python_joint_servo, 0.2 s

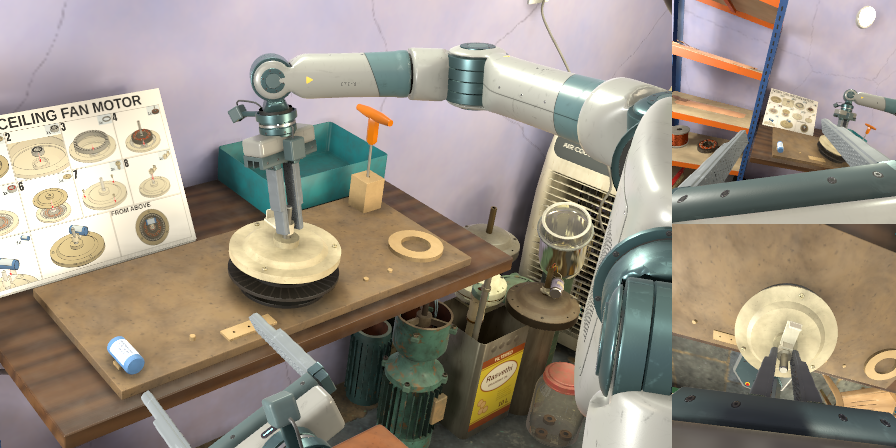R joints 76 49 -82 75 -87 95 49, 627 -401 143, -24 11 -97, -41 -91 0, 23. L joints -6 20 16 144 -114 58 4, 503 202 306, 77 -63 -8, -54 -72 43, 128. Torso joints 759. Base. Camera 190 914 920, 23 -85 -48, -95 -31 10
right.servo_j([1.330, 0.856, -1.425, 1.303, -1.514, 1.663, 0.860])
right.gripper.move(0.023)
left.servo_j([-0.109, 0.352, 0.275, 2.514, -1.985, 1.016, 0.068])
left.gripper.move(0.128)
torso.move(0.759)
base.move(0.000, 0.000, 0.000)

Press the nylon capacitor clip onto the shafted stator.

right.servo_j([1.337, 0.861, -1.423, 1.313, -1.511, 1.672, 0.868])
right.gripper.move(0.011)
left.servo_j([-0.112, 0.352, 0.278, 2.517, -1.983, 1.015, 0.067])
